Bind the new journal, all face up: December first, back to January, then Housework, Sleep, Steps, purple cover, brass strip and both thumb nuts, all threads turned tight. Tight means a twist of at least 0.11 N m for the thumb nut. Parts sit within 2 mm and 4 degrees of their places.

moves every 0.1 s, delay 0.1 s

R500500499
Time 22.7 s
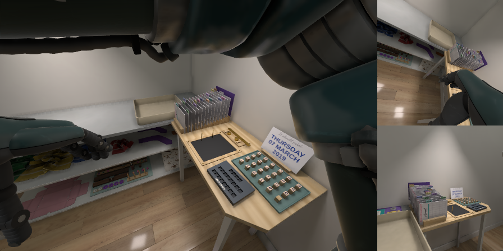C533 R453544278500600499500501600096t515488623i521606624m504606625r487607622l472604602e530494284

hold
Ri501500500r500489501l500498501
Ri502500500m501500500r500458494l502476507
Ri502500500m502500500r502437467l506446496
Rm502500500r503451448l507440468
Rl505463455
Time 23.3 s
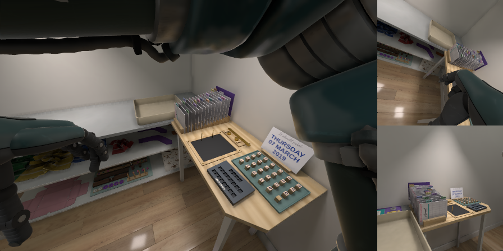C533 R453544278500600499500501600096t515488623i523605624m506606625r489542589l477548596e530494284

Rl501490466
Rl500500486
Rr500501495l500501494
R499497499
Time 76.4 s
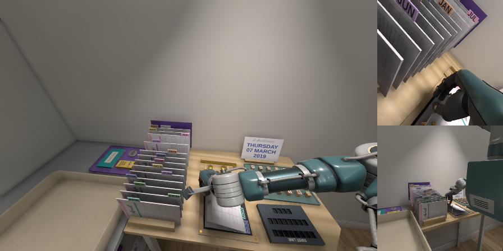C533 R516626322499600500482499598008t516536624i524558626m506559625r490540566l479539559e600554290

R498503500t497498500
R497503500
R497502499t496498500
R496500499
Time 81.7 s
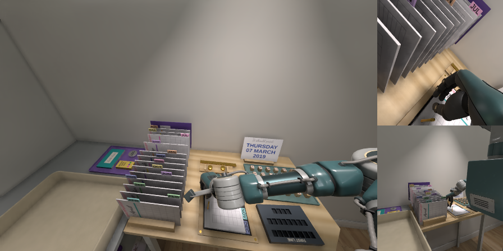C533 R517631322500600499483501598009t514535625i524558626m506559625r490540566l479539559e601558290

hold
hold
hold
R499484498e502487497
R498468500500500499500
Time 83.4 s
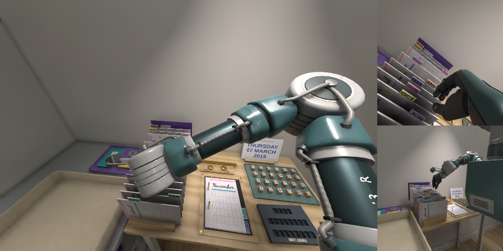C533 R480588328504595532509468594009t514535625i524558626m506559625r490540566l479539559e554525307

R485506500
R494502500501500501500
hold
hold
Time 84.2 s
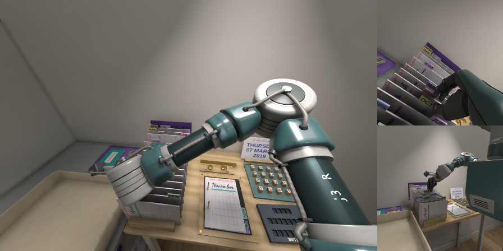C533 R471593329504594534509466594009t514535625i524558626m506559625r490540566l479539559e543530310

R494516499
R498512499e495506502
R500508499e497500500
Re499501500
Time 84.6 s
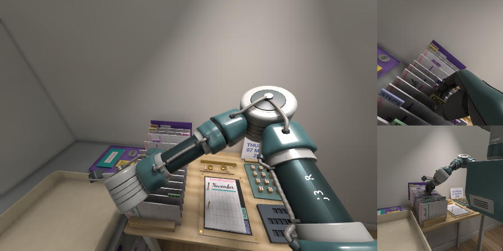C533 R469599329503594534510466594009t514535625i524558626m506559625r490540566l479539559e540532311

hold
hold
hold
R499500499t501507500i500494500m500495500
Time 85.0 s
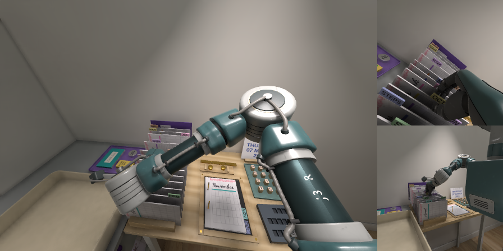C533 R469599329503594534509466594008t514535625i524558626m506558625r490540566l479539559e540532311

hold
Rt500507499i499493499m500494499
Rt500506498m500498499
Rt501515494i498492497m499495497r500500498l500500499
Rt503523490i497489495m499491495r500500497l501500497
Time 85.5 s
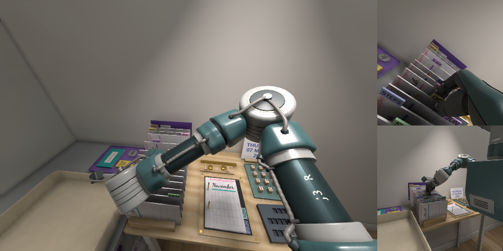C533 R469599329503594534509466594000t515540625i524554626m506554625r490540566l479539559e540532311

Rt503525489i497488494m499490494r500500497
Rr500500497l501501497
Rt503523490i496487495r500500497
Rr500500497l500500498
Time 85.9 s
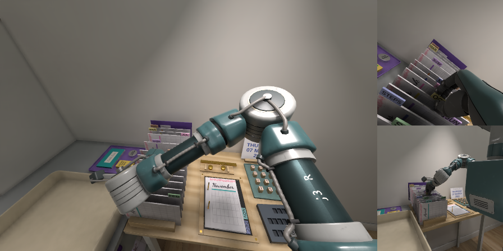C533 R469599329503594534510466594000t515541624i524554626m506554625r490540561l479540555e540532311

Rr500500497l500500498
R500494500498500500500
R500483501494501500500r500501497l500501498
R501473502486501501500
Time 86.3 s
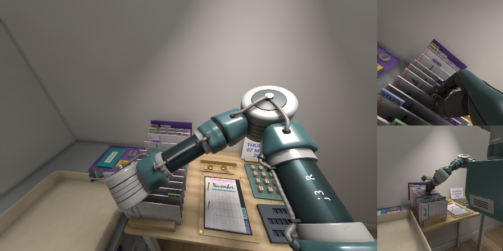C533 R469595329504596527510472596000t514541624i523553626m506554625r491540558l479540553e542531310

R502467503476500502500
R507457503476500503500r499501499l500501499e530489493
R514447500485500502500e529481489
R520441497494499501500e527477485
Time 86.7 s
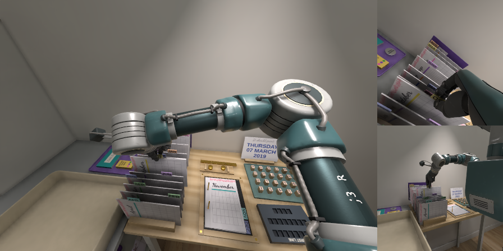C533 R472579329501600501511499599000t514541624i523553626m506554624r490541557l478541552e553526307

R523440495m500491496r500501499e526477483
R524444496498503504500e526482484
R525453498494508510500e529492487
R531466499490513516500e538504488
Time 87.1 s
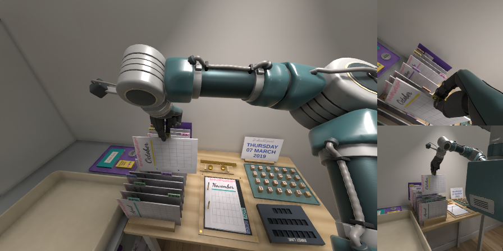C533 R483556328493600496515505599000t514541624i523553626m507554625r490542556l478542551e565519301

R540480498487516521500e550516487
R550491495484518524500e560526482
R558501493483519524500e566534474
R561510490482519523500e566540466
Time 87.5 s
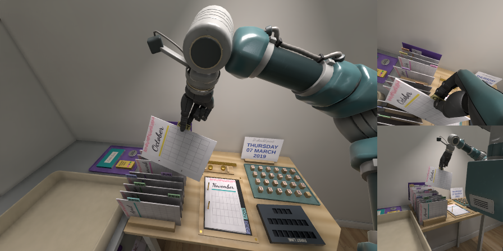C533 R505551326454587481535538586000t514541624i523553626m507554625r490542556l478542551e589528292

R561517489482518522500e564543457
R560524489483518521500
R558530489483517520500
R555537489483517519500
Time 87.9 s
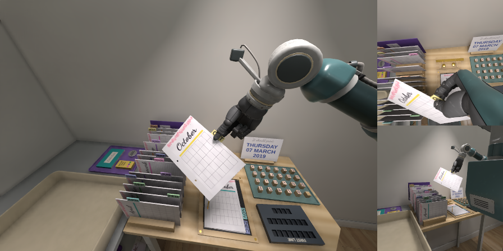C533 R529561321425562477537568563000t514541624i523553626m507554625r490542556l478542551e612546272

R551542490483517518500
R545548492483517517500
R539553493483516517500
R533557494484516516500
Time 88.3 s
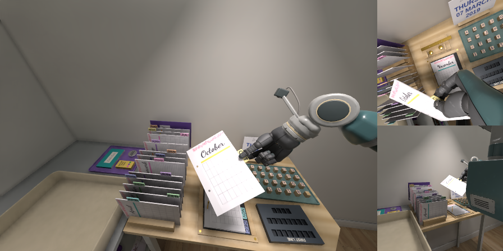C533 R544578319409538484530588538000t514541624i523552626m507554625r490542556l478542551e623558247

R527559496484517515500i498489495m498490495r500501499l500500499
R520558497484517514500
R512554498485516513500
R504545498488514511500
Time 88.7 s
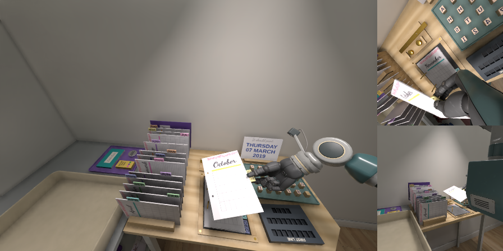C533 R553602319401515502515598510000t514541624i523552625m506554625r490543556l478542551e624561236

R498533499491511508500
R497520499494507505500
R497509499497503502500
hold
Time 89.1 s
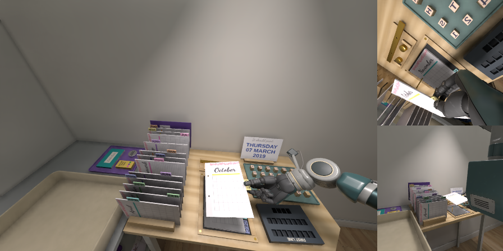C533 R553611319401507512507600499000t514541624i523552625m506554625r490543555l478542550e624562236

hold
R499498499500500500500
R499504499499501501500
R499513498498501502500
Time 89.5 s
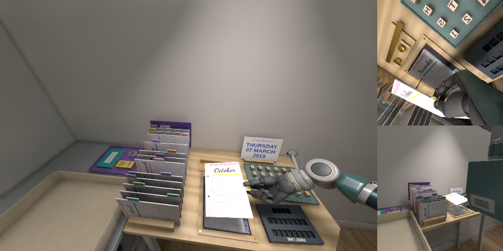C533 R553612319401507512507600498000t514541624i523552625m506554625r490543555l478542550e624562236

R499521497497501503500
R500524498496501503500
R500523498497501502500
R500520498499501501500
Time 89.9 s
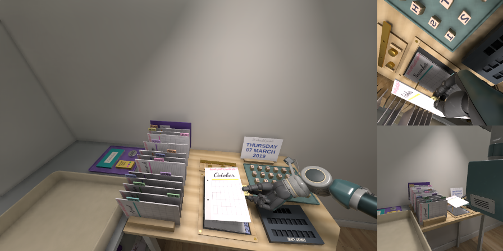C533 R553621318401504513503600493000t514540624i523552625m506554625r490543555l478542550e624564239

R501514498
R502508498501500500500
R502504499
R502503499
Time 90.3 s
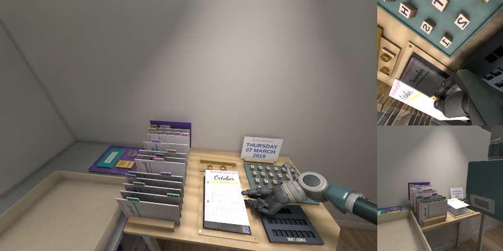C533 R554626318401503514502600494000t514541624i523552625m506554625r490543555l478542550e624564240

R501502499
hold
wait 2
R497496500500500498500t505524490i498490496m500491496
R496494500500501496500
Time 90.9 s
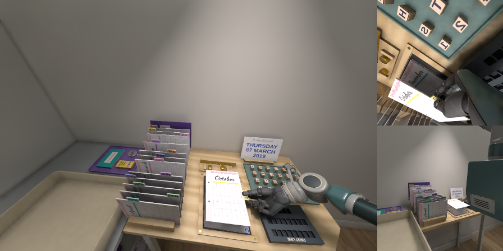C533 R555627318401503514502600494000t514541624i524552625m506554625r490543555l478542550e624564240

R495493500499501495500
R495493500499501496500
R497496500
R501500499500500499500
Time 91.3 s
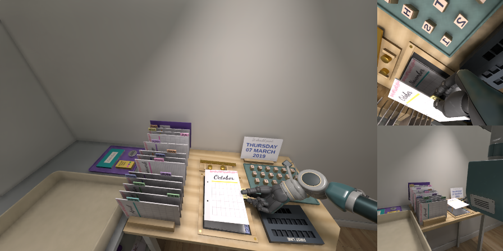C533 R553624319402509515508599493000t515541625i524553626m507554625r490543555l478542550e624564239

R503501499
R503501499
hold
hold
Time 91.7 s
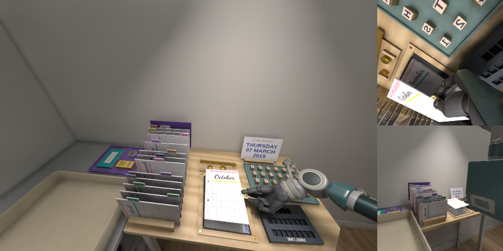C533 R554625318402510515509599493000t515541624i524553626m507554625r490543555l478542550e624564239

hold
R496498499500499499500
R494497499500498498500
R496498499
R500500499
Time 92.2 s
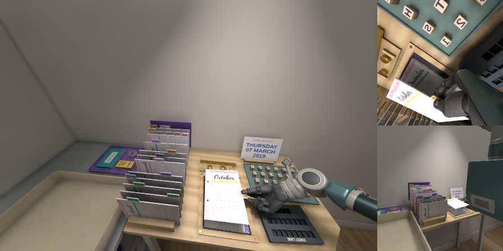C533 R553624318402511513510599493000t515541624i524553626m507554625r490543555l478542550e624564240

R503501499
R503501499
hold
hold
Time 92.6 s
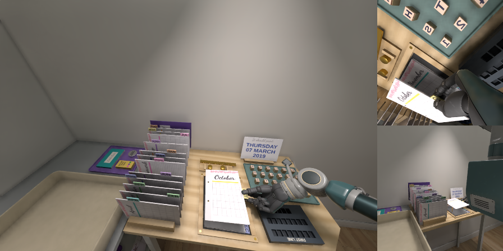C533 R554625318402511513510599493000t515541624i524553626m507554625r490543555l478542550e624564239

hold
R499505499499500496500
R498511499498500491500
R497513499498500483500
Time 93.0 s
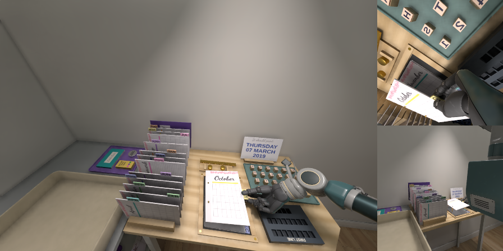C533 R554629318403520513519598491000t514541624i524553626m507554625r490543555l478542550e624564240

R497511499498500478500
R498506500499500484500m499489495
hold
R500500499
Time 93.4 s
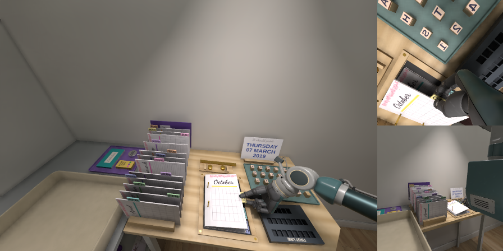C533 R554632318408538512537592489000t514541624i525553626m507555626r490543555l478542550e624565243

hold
Rt503518493i498492497m498491495
Rt501506498i499497499m499497498
Rt500499500i500501500m500501500
Rt500499500i500501500m501501500
Rt500499500i500502500m501502500
Rt500498500i500502500m500502500
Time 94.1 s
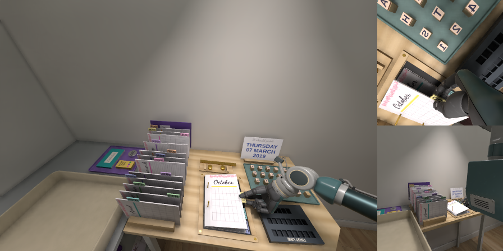C533 R554632318408538512536593489002t514539625i525555626m507557626r490543555l478542550e623565243

Rt500495500i500506500m500505500r500499502l500499501
Rt501494500i500509500m499505500l501497503
Ri499506499m499503499r500499505l500499504
Ri499501499l500499503
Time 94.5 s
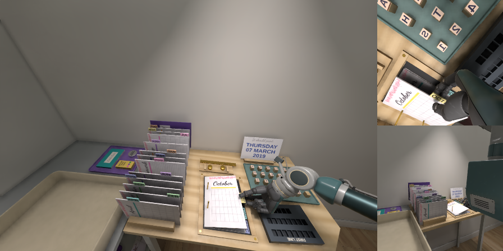C533 R554632318408538512536593489014t515533625i525563626m507562626r490542558l478539553e623565243

Rr500499506l501500506
Rm500499500r500499505
R499500499499500498500r500498503
R498502499498500490500m500498500r500500502
